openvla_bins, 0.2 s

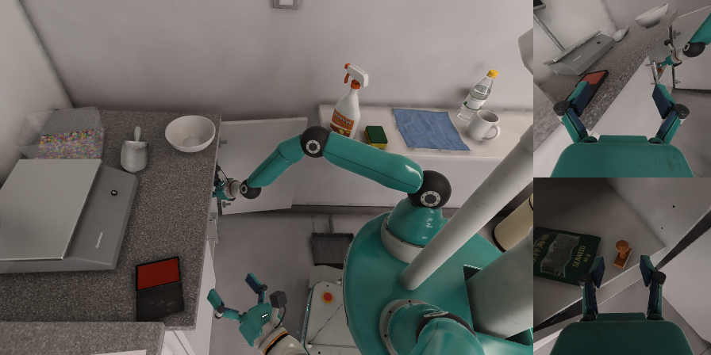R -229 46 1218, -75 3 66, 49 -65 59, 58. L -82 237 697, -63 -56 54, 70 -10 71, 96. Camera 1048, 5 -65 -76

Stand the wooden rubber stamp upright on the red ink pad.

124 128 132 128 128 128 153 128 128 128 128 128 128 255
